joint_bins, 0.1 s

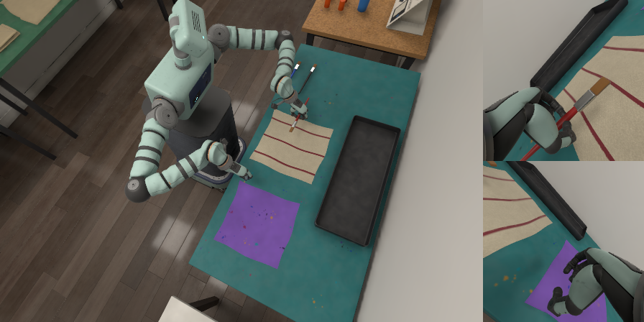R joints 57 91 -41 138 82 -84 94, 461 -267 92, 0 0 -100, 100 0 0, 17, tips 14 19 91, 14 60 92, 5 37 63. L joints 80 50 -58 111 79 -107 109, 567 103 74, 0 0 -100, -100 -2 -1, 2, tips 14 -27 90, 16 -47 92, 5 -37 53. Torso joints 156. Base. Camera 732 -574 1117, -27 33 -91, 89 45 -10

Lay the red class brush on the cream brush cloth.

128 128 128 128 128 128 128 53 128 128 128 128 128 128 128 128 128 134 116 123 126 131 119 141 0 128 128 128 128 128 128 128 128 128 128 128 128 128
